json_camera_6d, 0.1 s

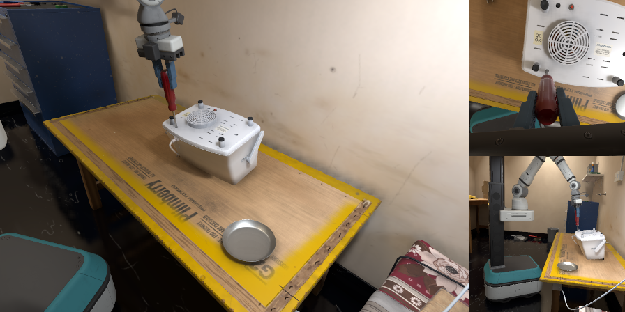R -182 -199 756, 5 78 62, 91 22 -35, 25. Base. Camera 528, 4 -85 -52
{"arm": {"position": [-0.182, -0.199, 0.756], "rotation": [0.405, -0.585, 0.703, 0.913, 0.216, -0.346], "gripper": 0.025}, "base": [0.000, 0.000, 0.000]}

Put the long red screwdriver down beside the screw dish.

{"arm": {"position": [-0.182, -0.208, 0.749], "rotation": [0.406, -0.585, 0.702, 0.912, 0.216, -0.347], "gripper": 0.000}, "base": [0.000, 0.000, 0.000]}
